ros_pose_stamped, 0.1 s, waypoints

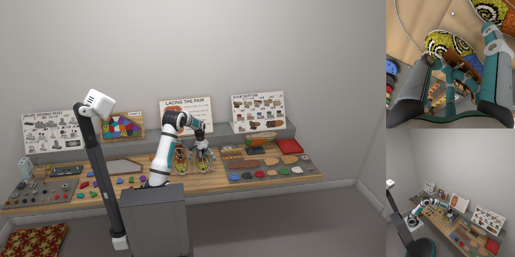R 562 -286 96, -1 -7 -100, 95 -32 1, 1, tips 0 -9 132, 89 -29 145, 7 8 133, -4 4 134, -90 -30 145. Base. Camera -838 -131 1203, 85 -6 -53, -10 -99 -5
pose: {position: {x: 0.5619, y: -0.2860, z: 0.0955}, orientation: {x: 0.812, y: 0.582, z: -0.026, w: 0.024}}
gripper: {position: 0.0010}
thumb: {thumb_x: 0.0000, thumb_y: -0.0090, thumb_z: 0.1324}
index: {index_x: 0.0891, index_y: -0.0292, index_z: 0.1448}
middle: {middle_x: 0.0069, middle_y: 0.0081, middle_z: 0.1333}
ring: {ring_x: -0.0042, ring_y: 0.0041, ring_z: 0.1345}
little: {little_x: -0.0905, little_y: -0.0297, little_z: 0.1449}
base: {forward: 0.0000, left: 0.0000, turn_left: 0.000}

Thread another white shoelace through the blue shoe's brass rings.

pose: {position: {x: 0.5611, y: -0.2861, z: 0.0934}, orientation: {x: 0.811, y: 0.584, z: -0.012, w: 0.032}}
gripper: {position: 0.0000}
thumb: {thumb_x: 0.0000, thumb_y: -0.0055, thumb_z: 0.1302}
index: {index_x: 0.0892, index_y: -0.0293, index_z: 0.1447}
middle: {middle_x: 0.0033, middle_y: 0.0051, middle_z: 0.1302}
ring: {ring_x: -0.0007, ring_y: 0.0013, ring_z: 0.1311}
little: {little_x: -0.0909, little_y: -0.0295, little_z: 0.1448}
base: {forward: -0.0001, left: 0.0004, turn_left: 0.000}
